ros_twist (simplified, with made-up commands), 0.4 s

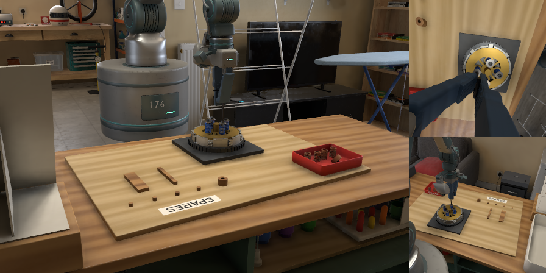R 518 28 162, 1 2 -100, -99 17 -1, 4. Base. Camera 1463 -563 431, -82 47 -32, 49 87 1

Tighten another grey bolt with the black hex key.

twist: {linear: {x: -0.006, y: 0.010, z: 0.002}, angular: {x: 0.00, y: 0.01, z: -2.06}}
gripper: {position: 0.000}
cmd_vel: {linear: {x: 0.000, y: 0.000}, angular: {z: 0.000}}
